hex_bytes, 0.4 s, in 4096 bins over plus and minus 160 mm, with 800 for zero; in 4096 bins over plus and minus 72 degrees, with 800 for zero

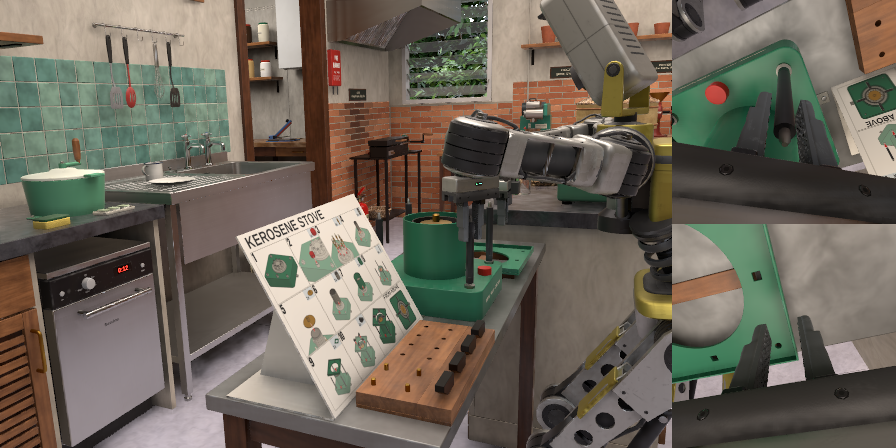R 468 340 1635, 0 100 0, 45 0 89, 26. L 265 268 1159, 0 100 0, -88 0 -47, 24. Base. Camera 1207, -1 20 98, 100 4 0

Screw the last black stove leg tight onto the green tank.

800800800800800800C338018008008087F92C2C82800800800
